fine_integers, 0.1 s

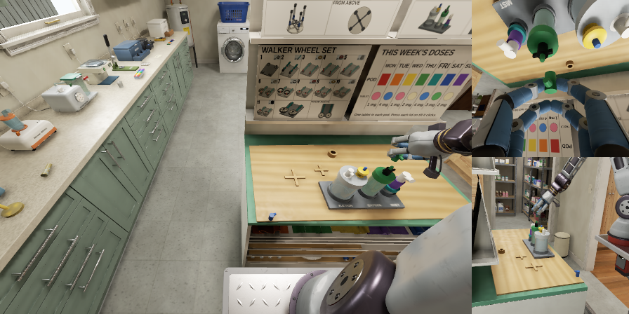R 609 -346 257, 59 -16 -79, 26 97 0, 11, tips 18 -13 146, 18 14 146, -18 6 143, -18 -5 143. Base. Head 0 47. Camera 206 190 657, 68 0 -73, 0 -100 0
60853,-34559,25659,3210,24645,-1165,1099,1811,-1280,14575,1842,1419,14585,-1842,576,14276,-1842,-522,14304,0,0,0,15,8219

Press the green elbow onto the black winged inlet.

60857,-34610,25406,3210,24646,-1162,0,1817,144,13876,1842,-652,13612,-1842,-671,13587,-1842,729,13605,0,0,0,15,8217
